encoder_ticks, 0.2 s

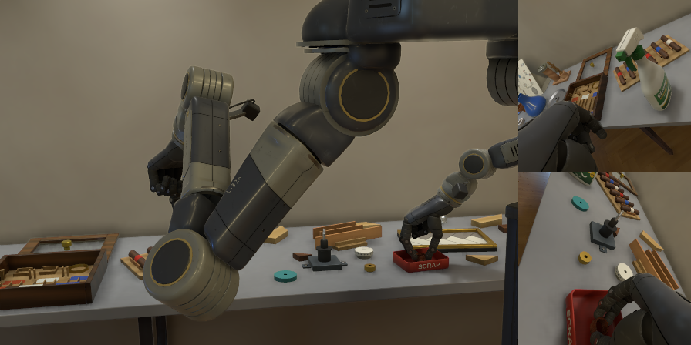R joints 99 70 -123 108 69 -31 -17, 364 -303 29, 0 0 -100, 86 50 0, 14, tips 15 32 124, 24 60 125, 7 61 125, -10 43 56, -22 42 51. L joints 67 47 -62 125 40 -100 26, 428 259 225, 0 0 -100, -100 0 0, 31, tips 15 -15 124, 15 -78 125, 7 -44 74, -10 -40 66, -21 -39 60. Torso joints 564. Base. Camera -469 762 487, 79 -58 -20, -60 -80 -3
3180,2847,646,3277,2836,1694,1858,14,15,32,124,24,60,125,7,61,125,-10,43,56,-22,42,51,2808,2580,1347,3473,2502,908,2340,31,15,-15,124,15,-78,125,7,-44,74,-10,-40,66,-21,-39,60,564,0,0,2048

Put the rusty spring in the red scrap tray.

3180,2835,635,3264,2830,1703,1850,0,16,47,119,22,52,122,6,53,122,-10,43,56,-22,42,51,2808,2580,1347,3473,2502,908,2340,31,15,-14,124,15,-78,125,7,-44,74,-10,-40,66,-21,-39,59,564,0,0,2048
